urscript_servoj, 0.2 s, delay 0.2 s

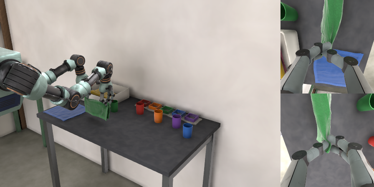R joints 49 -14 58 -5 -101 10, 658 -87 142, 11 10 -99, 99 -2 10, 0, tips 0 -5 144, 12 8 147, -12 13 143. L joints 50 -14 57 -4 -100 8, 662 93 143, 10 -10 -99, -99 2 -10, 0, tips 0 -5 141, 12 0 145, -12 -16 144. Torso joints 742. Base. Camera -451 -1193 844, 73 56 -38, 61 -79 -1
servoj([0.8496, -0.2498, 1.0186, -0.0846, -1.7548, 0.1753]) # right
rq_move(255) # right
set_thumb([0.000, -0.005, 0.144]) # right
set_index([0.012, 0.008, 0.147]) # right
set_middle([-0.012, 0.013, 0.143]) # right
servoj([0.8650, -0.2361, 0.9955, -0.0702, -1.7509, 0.1326]) # left
rq_move(255) # left
set_thumb([0.000, -0.005, 0.141]) # left
set_index([0.012, 0.000, 0.145]) # left
set_middle([-0.012, -0.016, 0.144]) # left
set_torso([0.742])
set_base([0.000, 0.000, 0.0000])

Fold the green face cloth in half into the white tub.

servoj([0.8991, -0.2447, 1.0393, -0.0756, -1.7100, 0.1512]) # right
set_thumb([0.000, 0.023, 0.125]) # right
set_index([0.012, -0.020, 0.133]) # right
set_middle([-0.012, -0.001, 0.138]) # right
servoj([0.9067, -0.2332, 1.0309, -0.0645, -1.7177, 0.1323]) # left
set_thumb([0.000, -0.026, 0.126]) # left
set_index([0.012, 0.021, 0.133]) # left
set_middle([-0.012, -0.001, 0.138]) # left
set_base([0.000, 0.000, -0.0002])
